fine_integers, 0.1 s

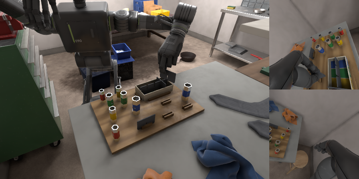R 436 -15 337, 0 0 -100, 100 0 0, 96, tips 15 -12 123, 21 106 124, 4 106 125, -13 107 122, -28 104 102. L 481 380 146, 4 -2 -100, -78 62 -4, 0, tips 14 -38 124, 23 -50 125, 6 -54 125, -10 -43 56, -22 -41 51. Camera 1013 225 467, -79 5 -61, 8 100 -2
43627,-1504,33721,-22203,-22214,44,9600,1493,-1201,12307,2112,10563,12425,394,10631,12533,-1255,10666,12163,-2815,10435,10224,48052,38027,14624,-13600,28059,-602,0,1430,-3823,12444,2300,-5000,12549,633,-5368,12491,-1007,-4338,5566,-2188,-4146,5092

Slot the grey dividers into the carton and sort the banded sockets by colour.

43657,-1484,33709,-22204,-22212,23,9600,1492,-1201,12307,2112,10562,12425,393,10631,12533,-1256,10666,12163,-2816,10434,10224,46383,36731,14309,-11021,29320,-642,0,1706,-5103,12034,2286,-4813,12438,595,-4950,12284,-1020,-4367,5541,-2131,-4099,5145
